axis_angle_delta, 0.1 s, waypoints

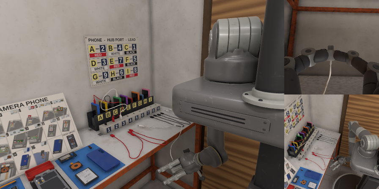R 362 -166 611, 79 -1 -62, 3 100 2, 9, tips 0 -18 158, 30 126 156, 0 13 159, -30 122 159. Base. Camera -108 535 1267, 68 -68 -27, -72 -70 -4

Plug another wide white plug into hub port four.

position: 0.0 0.0 -0.7; gripper: 0.0; thumb: 0.0 1.3 -0.9; index: 0.0 0.2 -0.2; middle: 0.0 -2.0 -1.2; ring: 0.0 0.0 0.0
base: 0.0 0.0 0.0
